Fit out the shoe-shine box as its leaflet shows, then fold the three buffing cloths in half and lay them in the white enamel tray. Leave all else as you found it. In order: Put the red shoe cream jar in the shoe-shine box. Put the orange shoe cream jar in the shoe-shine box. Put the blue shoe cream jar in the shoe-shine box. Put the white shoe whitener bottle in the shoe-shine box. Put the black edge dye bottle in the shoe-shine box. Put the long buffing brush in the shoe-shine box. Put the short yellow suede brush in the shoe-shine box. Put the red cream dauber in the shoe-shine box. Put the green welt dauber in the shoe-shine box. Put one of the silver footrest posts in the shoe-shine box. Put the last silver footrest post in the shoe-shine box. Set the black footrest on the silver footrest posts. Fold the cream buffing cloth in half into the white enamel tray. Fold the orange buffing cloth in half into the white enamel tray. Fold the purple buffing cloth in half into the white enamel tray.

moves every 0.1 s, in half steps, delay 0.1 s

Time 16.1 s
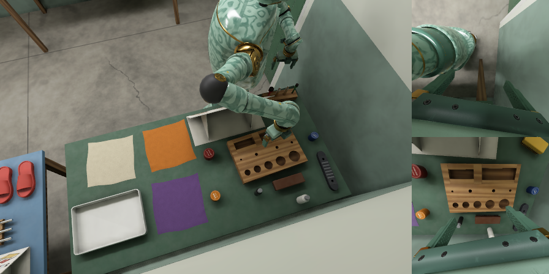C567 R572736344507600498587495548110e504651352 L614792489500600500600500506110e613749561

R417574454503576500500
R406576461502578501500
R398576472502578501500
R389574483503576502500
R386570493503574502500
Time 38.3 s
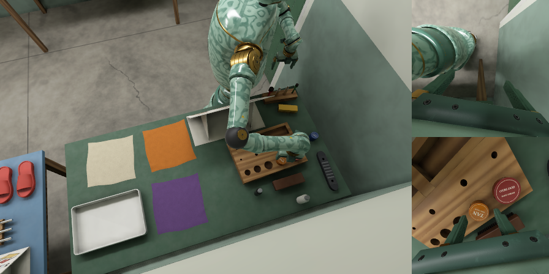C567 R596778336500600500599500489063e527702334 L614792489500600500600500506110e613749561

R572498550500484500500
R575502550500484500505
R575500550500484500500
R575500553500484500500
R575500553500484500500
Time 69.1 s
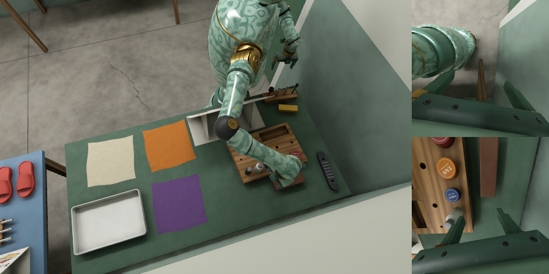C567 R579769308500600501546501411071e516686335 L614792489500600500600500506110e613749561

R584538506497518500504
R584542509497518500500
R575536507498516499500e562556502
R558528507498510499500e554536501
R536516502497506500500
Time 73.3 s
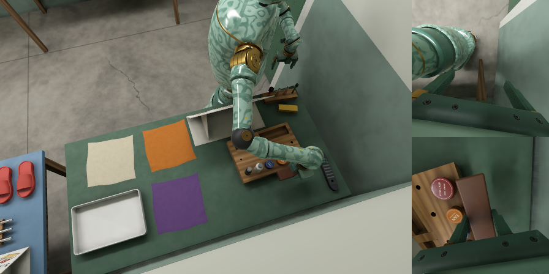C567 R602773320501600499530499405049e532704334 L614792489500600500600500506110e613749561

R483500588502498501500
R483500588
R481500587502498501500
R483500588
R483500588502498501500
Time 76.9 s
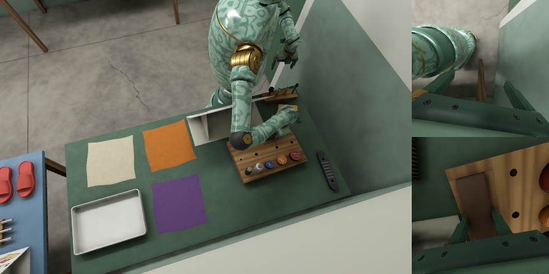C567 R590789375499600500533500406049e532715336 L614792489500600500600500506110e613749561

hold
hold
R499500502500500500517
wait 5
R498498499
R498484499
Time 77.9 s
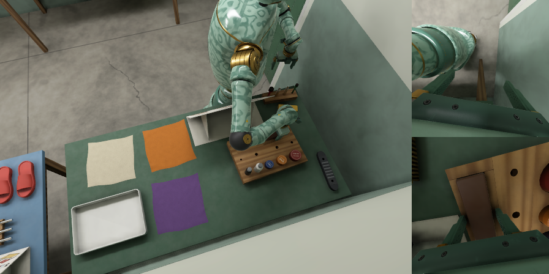C567 R590789375499600500533500406066e532715336 L614792489500600500600500506110e613749561

R500466500
R510450503500502500500
R522442504500506500500
R543452510500510500500
R565468514498514499497
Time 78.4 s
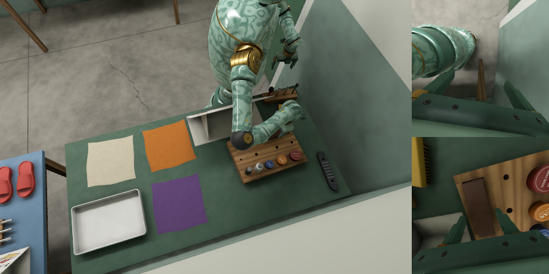C567 R593778375500600500531500405066e533712335 L614792489500600500600500506110e613749561

R565480514498512499500
R548486509500510500500
R526492505
hold
hold
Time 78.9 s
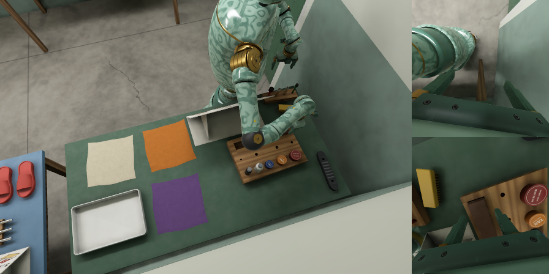C567 R605774378500600500522500403063e545718338 L614792489500600500600500506110e613749561

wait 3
R500500503
R504502511501502498500
R514504531504506498500e522504504
R525506557510508497500e542504507
R533508578511510499500e563502510
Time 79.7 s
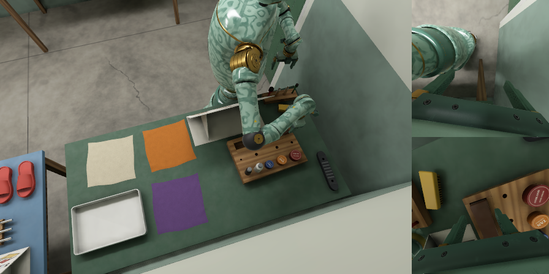C567 R606775381501600501521501402063e547718338 L614792489500600500600500506110e613749561

R534510594511512499500e578498517
R533508601510514500500e590488521
R526506601507516500500e598476527
R518506592502516504500e600464531
R511508574496516505500e596452533
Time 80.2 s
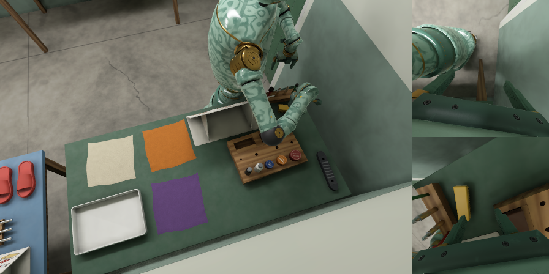C567 R614777405502600510509509401063e568716343 L614792489500600500600500506110e613749561

R505510552492518504500e584444535
R502510530490518503500e568444532
R499508514489516501500e552448527
R499506504492512501500e535460520
R500502500494506501500
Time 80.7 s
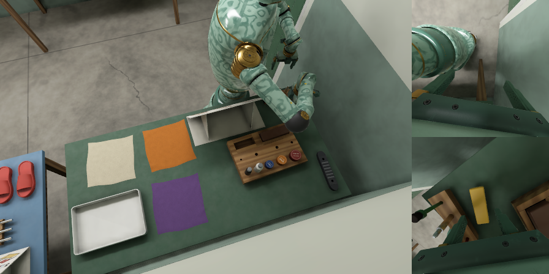C567 R616780417500600503494503400063e588703352 L614792489500600500600500506110e613749561

R501500498497502500500
hold
hold
hold
R499510502
R499520502500500500497
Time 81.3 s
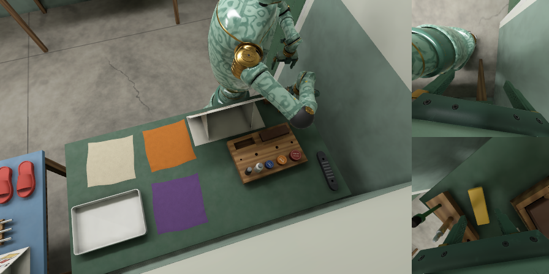C567 R616780417500600500491500400063e591701354 L614792489500600500600500506110e613749561

R498532503
R498538503500502500496
R499542502
R499542502
R500534500
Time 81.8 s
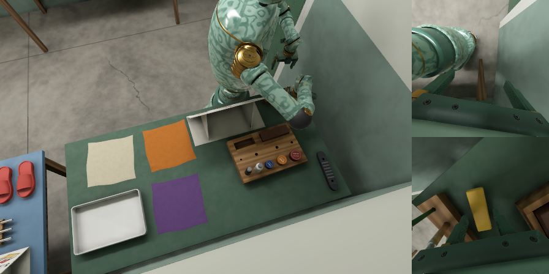C567 R616789418499600500490500400056e591706356 L614792489500600500600500506110e613749561

R500522500
R500510500
R499504502500500500497
R500500500500500500497
hold
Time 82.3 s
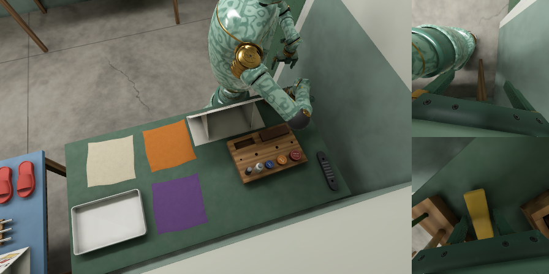C567 R616794418500600500490500400053e591710357 L614792489500600500600500506110e613749561

hold
R497498500501500498492
hold
R500500500500500500492
R500500500
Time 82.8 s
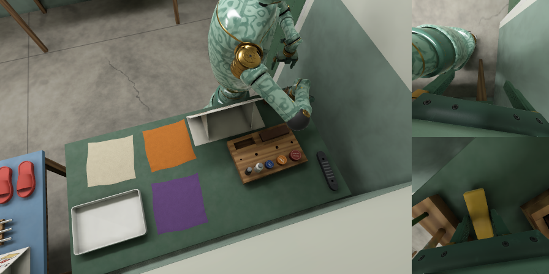C567 R616794418500600500490500400038e591710356 L614792489500600500600500506110e613749561

R500500500500500500492
hold
R500500500500500500492
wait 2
R501478498
R502454494e502464491
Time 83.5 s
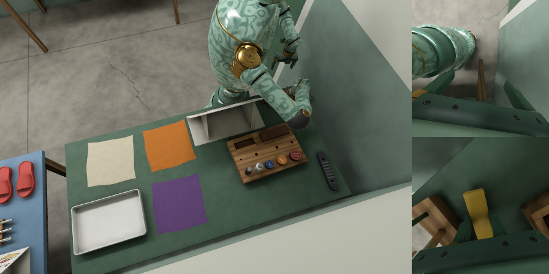C567 R616794418500600500490500400037e591710356 L614792489500600500600500506110e613749561

R503430487
R501422478500498500500
R503438454500492500500
R502464428499486502500
R501484410499482502500
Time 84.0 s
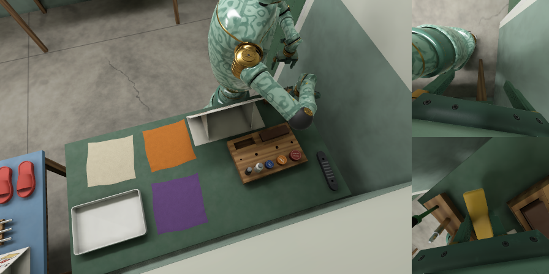C567 R617779412501600500493500400037e588698351 L614792489500600500600500506110e613749561

R500492402500480500500
R500494399500480500500
R500494402498480499500
R492494405498480499500
R484494409500482500500
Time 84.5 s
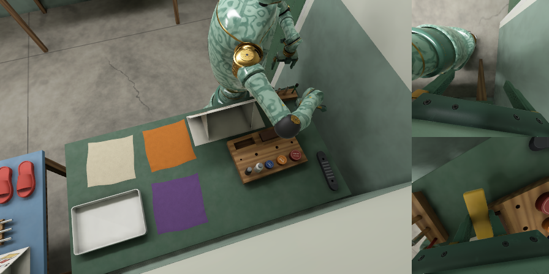C567 R617776387500600500510500401037e571692340 L614792489500600500600500506110e613749561

R459498423500482500500
R436500433500482500500
R421500442498484499500
R419500445499484502500
R415504453499486502500
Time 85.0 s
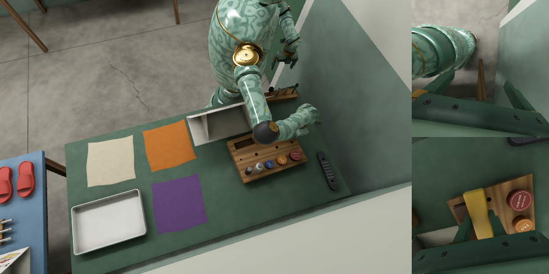C567 R605776367501600500526500404037e548691333 L614792489500600500600500506110e613749561

R412504460499490502500
R408506469500496500500
R404506477
R402508480
R402506480e391502537
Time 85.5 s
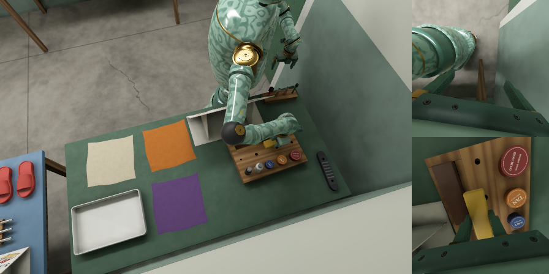C567 R582777357501600500533500406037e519694335 L614792489500600500600500506110e613749561

R403506481e395496548
R405508485
R414512510
R426514534
R444514543
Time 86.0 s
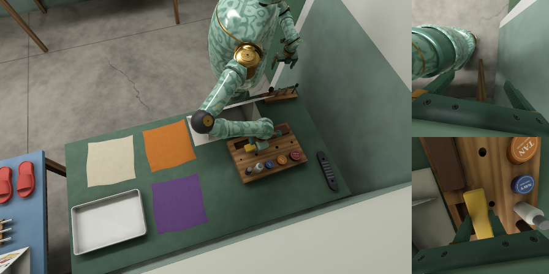C567 R558779353501600500533500406037e493693346 L614792489500600500600500506110e613749561

R465510536
R481504521
hold
hold
hold
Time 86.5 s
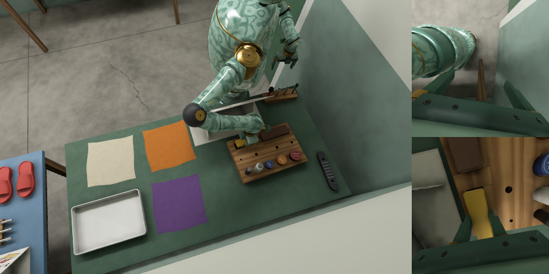C567 R549782360500600500533500406037e487691351 L614792489500600500600500506110e613749561

hold
hold
R500500500
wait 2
R500502500
R497506500
R497510500500502500500e505494494
R497510500e510490490
R497510500e512494491
